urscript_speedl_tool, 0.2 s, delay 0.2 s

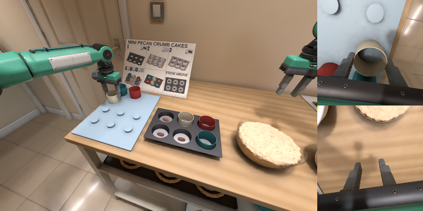R 472 242 389, 0 100 0, -95 0 30, 36. L -246 361 561, 0 100 -1, -95 0 30, 63. Base. Head -1 38. Camera 1256, 0 62 79, 100 0 0

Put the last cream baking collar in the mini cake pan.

speedl(in_tool([-0.001, 0.002, 0.000, 0.00, 0.00, 0.00]), a=5) # right
rq_move(172) # right
speedl(in_tool([0.040, -0.105, -0.135, 0.00, 0.00, 0.00]), a=5) # left
rq_move(116) # left
set_base([0.000, 0.000, 0.00])
set_head([0.00, 0.00])
